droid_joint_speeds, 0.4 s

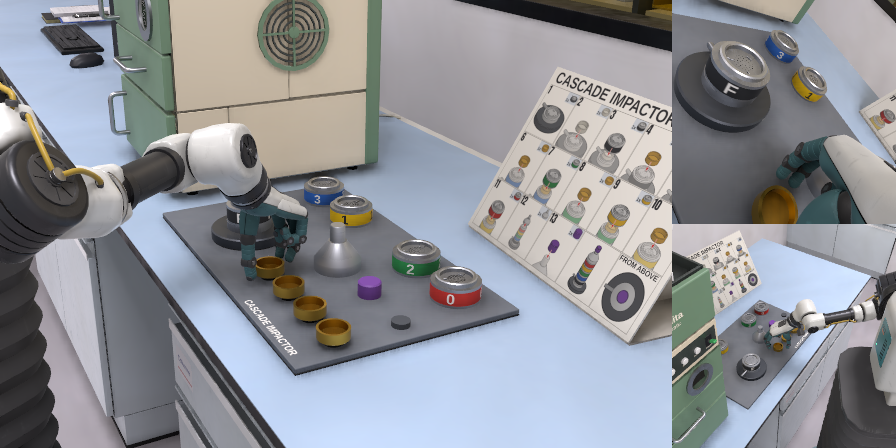R joints -24 41 115 24 -50 21, 349 -378 37, -1 0 -100, 100 0 -1, 64, tips 15 7 125, 24 85 126, 6 85 125, -10 40 66, -22 39 60. Torso joints 417. Base. Camera -551 -1095 581, 77 51 -39, 56 -83 0

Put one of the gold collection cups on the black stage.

[0.00, -0.01, 0.00, 0.00, 0.00, -0.01, 0.43, 0.000, 0.012, 0.000, -0.001, -0.013, 0.000, 0.000, -0.011, 0.000, 0.000, 0.000, 0.000, 0.000, 0.000, 0.000, 0.000, 0.000, 0.000, 0.000]
